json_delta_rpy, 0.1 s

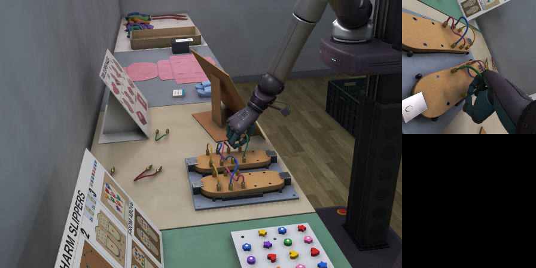R 506 184 50, 13 -22 -97, 86 50 0, 0, tips 17 35 105, 20 54 106, 6 44 71, -10 41 63, -21 39 57. Base. Camera 758 1440 689, -9 -90 -42, -99 12 -4

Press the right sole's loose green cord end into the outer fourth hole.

{}
